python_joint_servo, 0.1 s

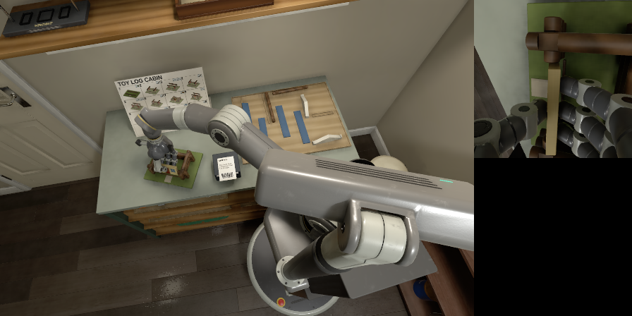R joints -36 62 15 60 -21 75 53, 518 524 88, -21 11 -97, 84 -49 -24, 7, tips 0 -16 175, 30 13 178, 0 14 178, -30 14 178. Torso joints 783. Base. Camera -70 266 1137, 45 -6 -89, -27 -96 -7
arm.servo_j([-0.630, 1.074, 0.261, 1.050, -0.365, 1.310, 0.923])
arm.gripper.move(0.007)
arm.move_thumb(0.000, -0.016, 0.175)
arm.move_index(0.030, 0.013, 0.178)
arm.move_middle(0.000, 0.014, 0.178)
arm.move_ring(-0.030, 0.014, 0.178)
torso.move(0.783)
base.move(0.000, 0.000, 0.000)

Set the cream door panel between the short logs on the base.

arm.servo_j([-0.630, 1.078, 0.261, 1.056, -0.362, 1.298, 0.924])
arm.gripper.move(0.000)
arm.move_thumb(0.000, -0.001, 0.168)
arm.move_index(0.030, 0.001, 0.173)
arm.move_middle(0.000, 0.003, 0.173)
arm.move_ring(-0.030, 0.003, 0.173)
